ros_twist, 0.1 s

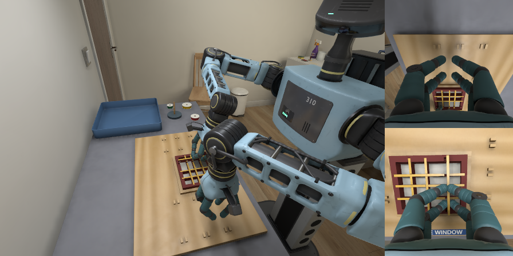R 452 -46 47, 35 0 -94, 0 -100 0, 0, tips 19 -9 129, 19 4 128, -19 8 131, -19 -9 131. L 469 194 81, 0 -2 -100, 100 0 0, 9, tips 19 13 131, 19 -13 131, -19 -13 131, -19 13 131. Base. Camera 601 464 518, -20 -81 -55, -97 23 2

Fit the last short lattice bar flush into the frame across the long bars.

right_twist: {linear: {x: -0.012, y: 0.002, z: -0.010}, angular: {x: 0.00, y: 0.00, z: 0.00}}
right_gripper: {position: 0.000}
right_thumb: {thumb_x: 0.000, thumb_y: -0.159, thumb_z: 0.092}
right_index: {index_x: 0.000, index_y: 0.221, index_z: 0.144}
right_middle: {middle_x: 0.000, middle_y: 0.213, middle_z: 0.157}
right_ring: {ring_x: 0.000, ring_y: -0.218, ring_z: 0.152}
left_twist: {linear: {x: 0.000, y: 0.000, z: 0.000}, angular: {x: 0.00, y: 0.00, z: 0.00}}
left_gripper: {position: 0.009}
left_thumb: {thumb_x: 0.000, thumb_y: 0.000, thumb_z: 0.000}
left_index: {index_x: 0.000, index_y: 0.000, index_z: 0.000}
left_middle: {middle_x: 0.000, middle_y: 0.000, middle_z: 0.000}
left_ring: {ring_x: 0.000, ring_y: 0.000, ring_z: 0.000}
cmd_vel: {linear: {x: 0.000, y: 0.000}, angular: {z: 0.00}}
